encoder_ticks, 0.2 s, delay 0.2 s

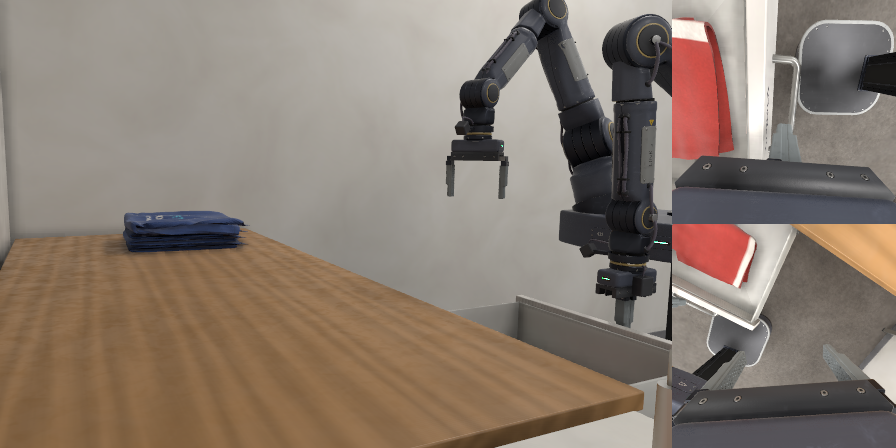R joints -15 17 -20 115 -19 48 -21, 391 -254 1002, 0 0 -100, 49 -87 0, 110. L joints -32 70 -18 123 22 -3 -91, 312 82 754, 0 0 -100, -100 7 0, 0. Torso joints 569. Base. Camera 1332 757 1086, -49 -87 -12, -87 49 1
1879,2245,1819,3358,1834,2598,1807,110,1679,2840,1842,3446,2293,2011,1015,0,569,0,0,2048

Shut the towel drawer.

1879,2245,1819,3357,1834,2599,1807,109,1680,2838,1837,3437,2290,2022,1014,0,569,0,0,2048
